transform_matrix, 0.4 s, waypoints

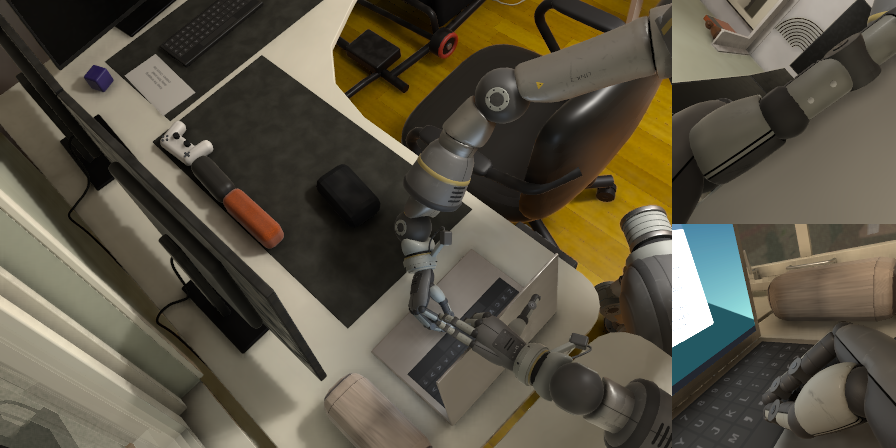R 649 39 33, -56 62 -55, 67 73 13, 0, tips 12 35 104, 18 42 106, 3 41 105, -9 38 99, -17 40 90. L 620 112 186, 46 -45 -77, -55 54 -64, 0, tips 104 -16 34, 17 -26 80, 5 -28 81, -11 -93 101, -30 -101 75. Camera 686 521 1252, 11 -52 -85, -98 8 -18
right matrix: -0.484 0.670 -0.564 0.649 0.294 0.731 0.616 0.039 0.824 0.132 -0.551 0.033; gripper: 0.000; thumb: 0.012 0.035 0.104; index: 0.018 0.042 0.106; middle: 0.003 0.041 0.105; ring: -0.009 0.038 0.099; little: -0.017 0.040 0.090
left matrix: -0.703 -0.545 0.457 0.620 -0.711 0.538 -0.453 0.112 0.001 -0.643 -0.766 0.186; gripper: 0.000; thumb: 0.104 -0.016 0.034; index: 0.017 -0.026 0.080; middle: 0.005 -0.028 0.081; ring: -0.011 -0.093 0.101; little: -0.030 -0.101 0.075

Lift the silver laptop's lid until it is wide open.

right matrix: -0.479 0.671 -0.565 0.652 0.308 0.732 0.608 0.031 0.822 0.117 -0.558 0.018; thumb: 0.013 0.039 0.103; index: 0.018 0.040 0.105; ring: -0.010 0.042 0.102; little: -0.023 0.044 0.092
left matrix: -0.703 -0.546 0.456 0.625 -0.711 0.538 -0.453 0.110 0.002 -0.643 -0.766 0.186; index: 0.016 -0.026 0.079; middle: 0.005 -0.029 0.080; ring: -0.011 -0.094 0.101
